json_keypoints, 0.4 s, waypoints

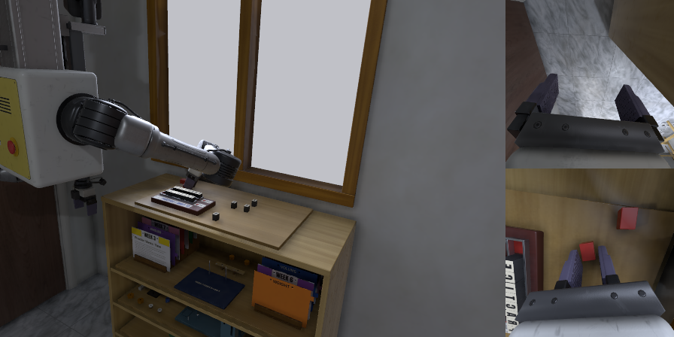R 542 -18 833, -18 38 -91, 90 44 0, 29. L 278 353 694, 0 0 -100, 0 -100 0, 94. Base. Camera -394 -975 1326, 79 54 -29, 58 -81 6
{"right": {"points": [563.2, -63.7, 942.3, 519.7, -28.8, 833.3, 563.7, -7.5, 833.5]}, "left": {"points": [277.9, 352.6, 814.0, 277.9, 295.6, 694.0, 277.8, 409.6, 694.0]}, "base": [0.0, 0.0, 0.000]}

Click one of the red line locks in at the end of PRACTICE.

{"right": {"points": [563.7, -64.1, 941.4, 532.9, -22.9, 832.5, 550.9, -14.2, 832.6]}, "left": {"points": [277.7, 352.5, 813.7, 277.7, 295.5, 693.7, 277.7, 409.5, 693.7]}}
